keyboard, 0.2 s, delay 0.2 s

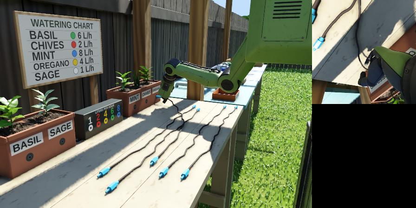R 73 308 1323, 15 40 90, -48 83 -29, 15, tips 17 27 106, 17 69 108, 6 44 75, -10 40 67. Base. Camera 370, 0 26 96, 100 0 0

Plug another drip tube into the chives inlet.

> d13 r6 s7 e6 j5 x1 index 0 -1 0
